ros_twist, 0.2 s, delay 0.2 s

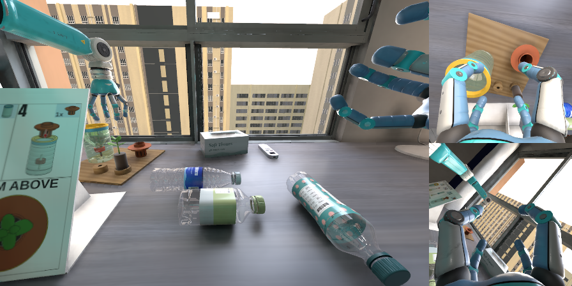R 420 -9 287, 0 91 42, 100 0 1, 79, tips 0 -46 123, 46 0 123, 0 46 123, -46 0 123. L 416 671 181, 2 1 -100, 99 -10 2, 78, tips 0 46 123, 44 0 123, 0 -45 123, -45 0 123. Base. Head 32 18. Camera 157 49 252, 81 50 -31, 53 -85 0

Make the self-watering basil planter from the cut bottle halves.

right_twist: {linear: {x: 0.000, y: 0.000, z: 0.000}, angular: {x: 0.00, y: 0.00, z: 0.00}}
right_gripper: {position: 0.079}
right_thumb: {thumb_x: 0.000, thumb_y: 0.000, thumb_z: 0.000}
right_index: {index_x: 0.000, index_y: 0.000, index_z: 0.000}
right_middle: {middle_x: 0.000, middle_y: 0.000, middle_z: 0.000}
right_ring: {ring_x: 0.000, ring_y: 0.000, ring_z: 0.000}
left_twist: {linear: {x: 0.086, y: -0.082, z: -0.155}, angular: {x: -0.01, y: 0.01, z: 0.00}}
left_gripper: {position: 0.071}
left_thumb: {thumb_x: 0.000, thumb_y: -0.023, thumb_z: -0.002}
left_index: {index_x: 0.008, index_y: 0.000, index_z: 0.000}
left_middle: {middle_x: 0.000, middle_y: -0.009, middle_z: 0.000}
left_ring: {ring_x: -0.009, ring_y: 0.000, ring_z: 0.000}
cmd_vel: {linear: {x: 0.000, y: 0.000}, angular: {z: 0.00}}
head: {pan: 0.00, tilt: 0.00}
